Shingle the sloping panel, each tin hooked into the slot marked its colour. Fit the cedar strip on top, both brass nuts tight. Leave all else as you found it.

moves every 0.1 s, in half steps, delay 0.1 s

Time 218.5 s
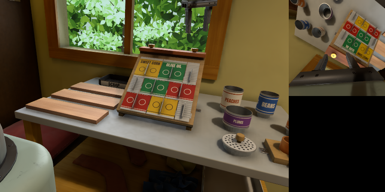C520 R546506436511598516406515470060e482446357

hold
hold
hold
hold
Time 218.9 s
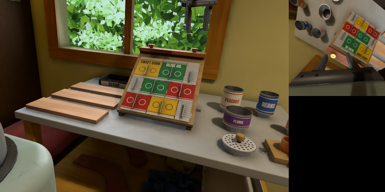C520 R546505436511598516406515470060e482446357

hold
hold
hold
hold
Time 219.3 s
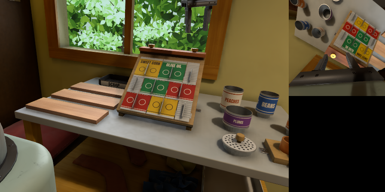C520 R546505436511598516406515470060e482446357

hold
hold
hold
hold
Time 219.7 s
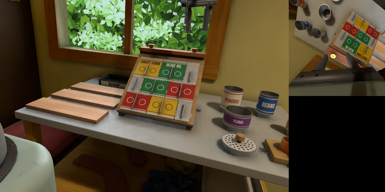C520 R546505436511598516406515470060e482446357

done
